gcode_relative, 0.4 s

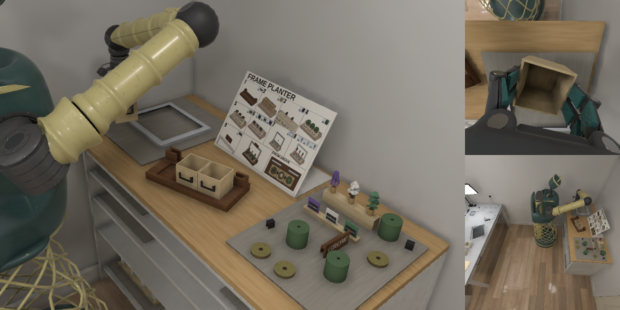R 531 262 162, 0 0 -100, 26 97 1, 81. Base. Camera -157 -1192 915, 55 65 -53, 78 -62 4

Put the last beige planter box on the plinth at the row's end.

G91 G1 X-1.3 Y-93.5 Z-0.1 A0.4 B0.1 C-16.7 S71.4
